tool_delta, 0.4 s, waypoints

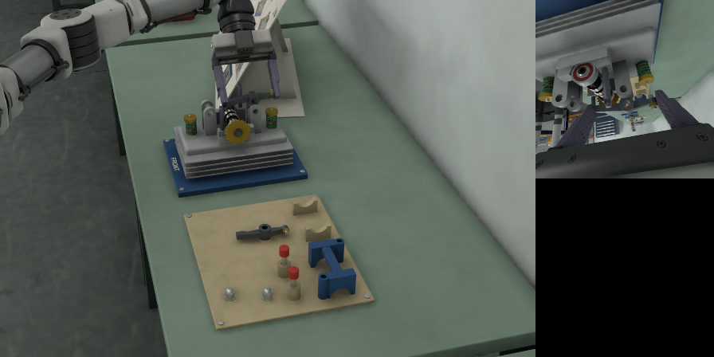R -39 704 1363, 17 71 -69, 97 0 24, 90. Base. Camera 1695, 0 55 84, 100 1 0

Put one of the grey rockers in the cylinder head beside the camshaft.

R504500504500500500490 B500500500
